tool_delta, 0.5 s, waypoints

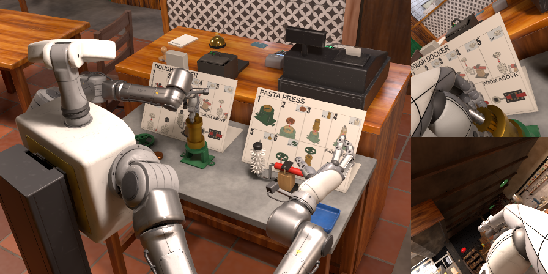R 242 727 982, 9 -2 100, 90 -43 -9, 104, tips 9 -10 133, 25 112 135, 7 113 135, -11 113 131. L -106 964 1566, 0 100 0, -10 0 -99, 33, tips 14 -25 134, 26 -75 136, 7 -75 135, -11 -43 69. Base. Camera 1174, -4 56 83, 100 6 0

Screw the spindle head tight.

R500500500500500500500i500500500r500500500 L500500500500499570484t503467489i498518495m499516494r500499494 B500500500
